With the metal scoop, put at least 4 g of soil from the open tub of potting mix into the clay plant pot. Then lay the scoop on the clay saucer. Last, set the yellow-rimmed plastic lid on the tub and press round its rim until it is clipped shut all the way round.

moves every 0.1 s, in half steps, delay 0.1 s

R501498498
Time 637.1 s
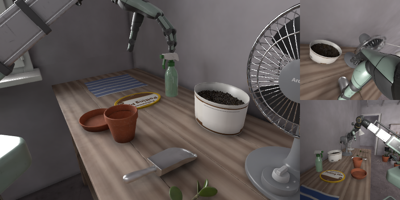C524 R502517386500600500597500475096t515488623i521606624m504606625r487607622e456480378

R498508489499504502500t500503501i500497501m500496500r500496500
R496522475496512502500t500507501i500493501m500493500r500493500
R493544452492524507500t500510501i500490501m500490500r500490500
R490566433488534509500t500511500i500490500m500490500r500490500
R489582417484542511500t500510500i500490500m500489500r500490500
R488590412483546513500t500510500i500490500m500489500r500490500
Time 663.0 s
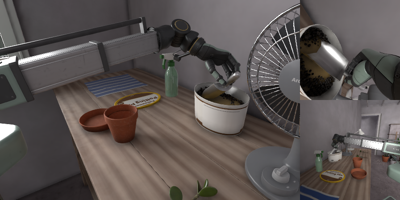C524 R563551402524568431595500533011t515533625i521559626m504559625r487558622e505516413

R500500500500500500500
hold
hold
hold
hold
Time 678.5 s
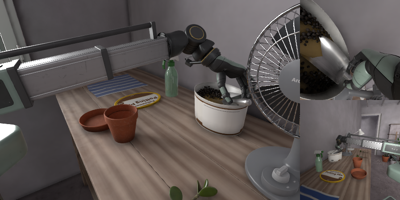C524 R566561388511581443598500518032t515523624i521571625m504571625r488571622e512519398

hold
hold
hold
hold
Rt500503500i500499500m500499501r500497500
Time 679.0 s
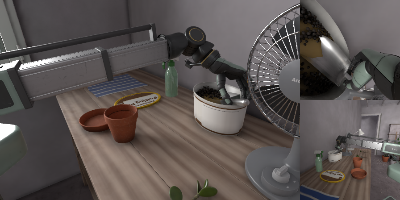C524 R566562388511581443598500518031t515523624i521571625m504569624r488571622e512521398

Rt500505500i500497500m500497501r500495500
Rm500497501r500495500
Rt500504500i500497501m500497501r500495500
Rt500499500i500497501m500497501r500495500
Ri500496500m500497501r500495500
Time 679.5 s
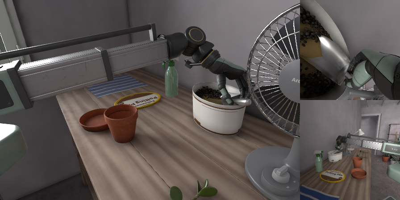C524 R566562388511581443598500519022t515528624i521566625m504564625r488564622e512521398

Ri500495500m500496501r500495500
Ri500495500m500496501r500495500
Ri500496500m500495500r500495500
Ri500495500m501495500r500495500
Ri500495500m501495500r500494500
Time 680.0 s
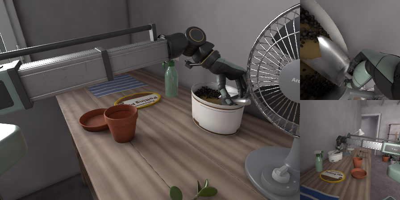C524 R566562388511581443598500518017t515526624i521558625m504557625r487557622e512521398

Ri500495500m500495500r500499500
Ri500495500m500496500
Rt500508499i500498499m500499499r500498499
Rt501516496i500495497m500498498
Rt502523494i499492496m500496498r500497499
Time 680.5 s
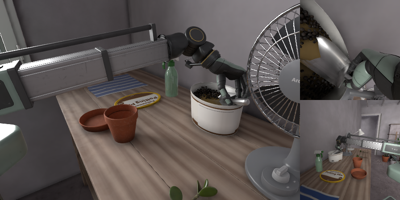C524 R566562388511581443598500518012t515525625i521551625m504553625r487554622e512521398

R501500498m501495497r501496498
Rt502522494i499492497m501493497
hold
Rt501521494
hold
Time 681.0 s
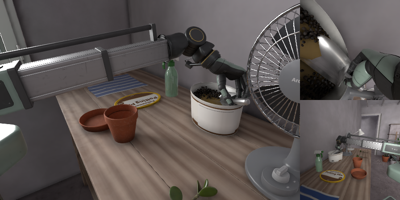C524 R566562388511581443598500519010t515527624i520551624m504553625r488554622e512521398

hold
hold
hold
hold
hold
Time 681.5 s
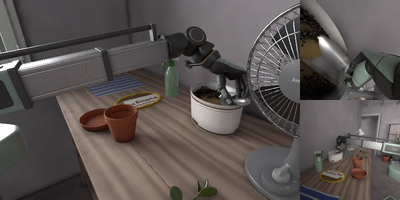C524 R566562388511581443598500519010t515527625i520551624m504553625r488554622e512521398

hold
hold
hold
hold
hold
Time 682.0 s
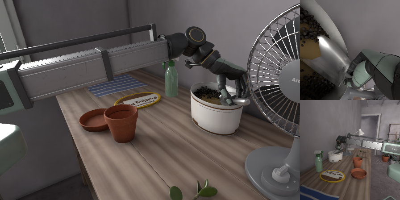C524 R566562388511581443598500519010t515527625i520551624m504553625r488554622e512521398

hold
hold
hold
hold
hold
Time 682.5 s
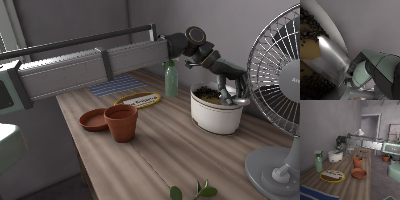C524 R566562388511581443598500519010t515527625i520551624m504553625r488554622e512521398

hold
hold
Rt500522493i500493497r500497499
hold
hold
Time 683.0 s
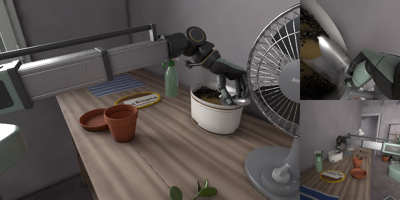C524 R566562388511581443598500519010t515527624i520551624m504553625r487554622e512521398

hold
hold
hold
hold
hold
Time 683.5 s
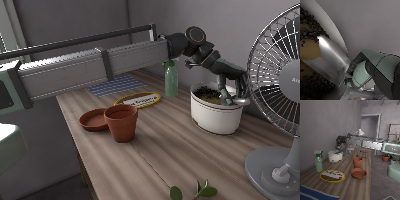C524 R566562388511581443598500519010t515527624i520551624m504553625r487554622e512521398

hold
hold
hold
Rt500521493i500494497r501496498
hold
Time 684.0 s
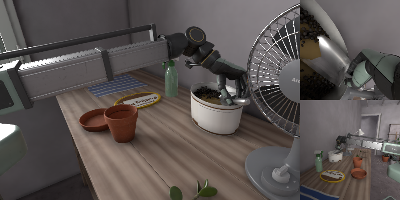C524 R566562388511581443598500519010t515527624i520551624m504553625r487554622e512521398

hold
hold
hold
hold
hold
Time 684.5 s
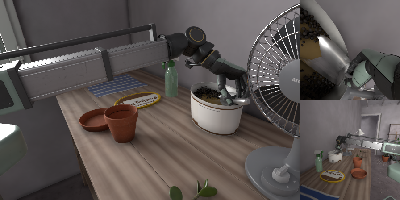C524 R566562388511581443598500519009t515528624i521551624m504553625r487554621e512521398

hold
hold
hold
hold
hold
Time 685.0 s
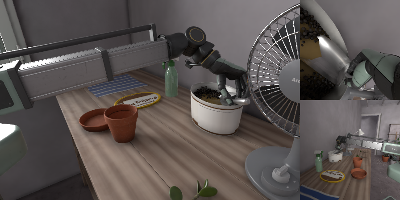C524 R566562388511581443598500519009t515528624i521551624m504553625r487554621e512521398

hold
hold
hold
Rt499521494i500495499
hold
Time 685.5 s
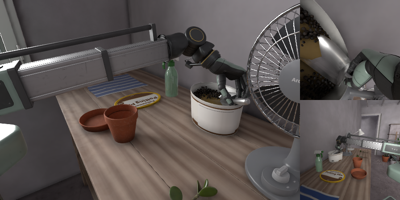C524 R566562388511581443598500519010t515528624i521551624m504553625r487554621e512521398

hold
hold
hold
hold
hold
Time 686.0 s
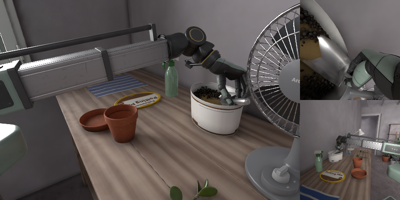C524 R566562388511581443598500519010t515527624i521551625m504553625r487554621e512521398

hold
hold
hold
hold
hold
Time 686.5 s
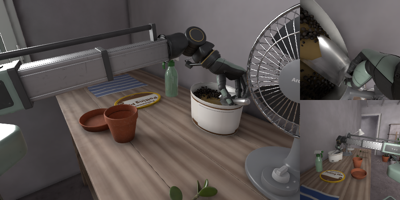C524 R566562388511581443598500519010t515527624i521551625m504553625r487554621e512521398

hold
hold
hold
hold
hold
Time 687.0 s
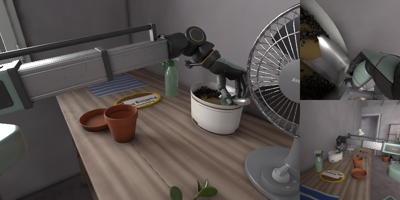C524 R566562388511581443598500519010t515527624i521551625m504553625r487554621e512521398

hold
hold
hold
R501496498t500524492i499493497m500492497
R500490497t500526491i499492496m500492496
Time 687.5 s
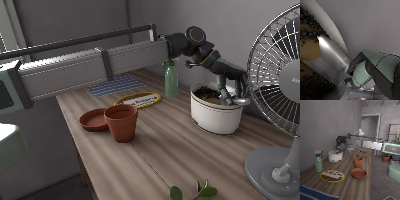C524 R566562388511581443598500519010t515527624i521551625m504553625r487554621e512521398

R500484497503502502500
R499480494505502506500r501495498
R502480494510502510500m501491496
R503484492512500514500i499491496r501496498
R503486492514500515500t500522493i499493497m501492496
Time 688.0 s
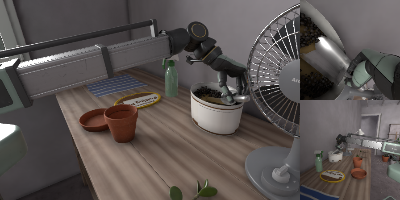C524 R566560388507583445598503518009t515528624i521552625m504553625r488554621e513518397

R502488494514500515500t499519494m501493497r500498499
R502490494512500514500t498518495i500494498m501494497
R501492496510500510500t499520494i500492497m501493497
Rt499522492i499490496m500492496
Rt499525491i498488495m500491495
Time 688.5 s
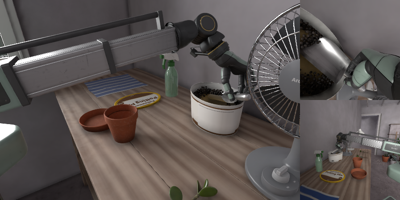C524 R566559387499588452598511519009t516529624i522553625m504553626r488554621e517513393

R500496497502500501500t499524491
hold
hold
hold
hold
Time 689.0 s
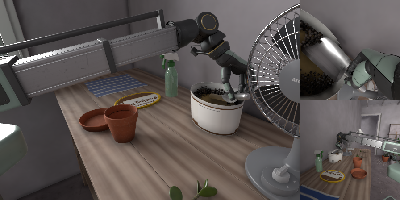C524 R566558387499588453598511519008t516530624i520553625m503553625r488553621e518512393

hold
hold
hold
R498498496504502501500t498523491i500487494
R496496495509502504500
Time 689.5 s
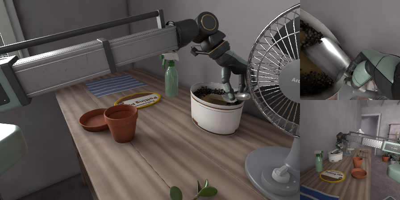C524 R566558387499588453598511519008t516530624i519553625m503553625r488553621e518512392

R490496493515502506500
R489494492520500507500
R487496490524500508500
R487496490526500509500
R486496492526502509500
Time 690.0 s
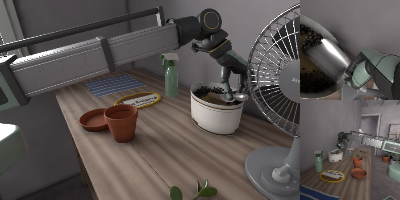C524 R564558386495593463597513519008t515530624i519553625m503552625r488554621e518510388

R485496494526502509500
R485496494526502509500t499519494i501486495m501494498
R485496497527500507500t504514495
R484494498530500507500t504514495i499489496
R486490499531500505500t503515494i497488495m500495498
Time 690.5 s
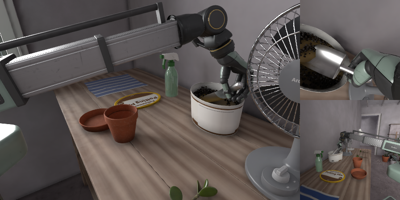C524 R561558386489597480597515521000t514541621i523548624m504547623r488552620e518508380

R486488502532500507500
R486486505534500505500i499486494
R486486505535500503500t503516494m501495498
R487484508535500503500
R487486508530500503500
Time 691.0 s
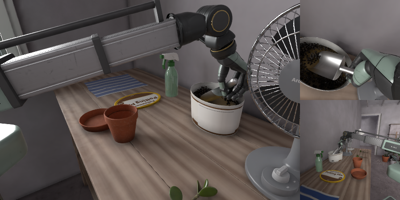C524 R558556389485599505596513524000t514540621i520548625m504546624r488552620e516507369

R491488506525500503500t503517494i499486494
R495492504
Rt503517493i498485493m500494497
Rt503518493m500493497
hold
